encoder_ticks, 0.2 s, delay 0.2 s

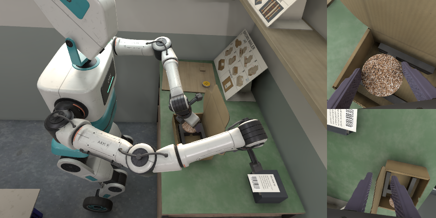R joints 96 26 -70 42 -85 98 -81, 637 -214 225, 9 36 -93, -98 -14 -15, 40. L joints 100 -5 -104 74 -99 94 -57, 524 -5 98, 33 33 -88, 70 -72 -1, 86. Torso joints 307. Base. Camera 372 -629 897, 1 66 -75, 100 6 6
3144,2341,1257,2521,1085,3169,1130,40,3188,1988,865,2895,916,3116,1396,86,307,0,0,2048

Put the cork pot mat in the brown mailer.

3144,2342,1257,2522,1085,3169,1130,40,3141,1980,830,2889,883,3075,1420,102,307,0,0,2048
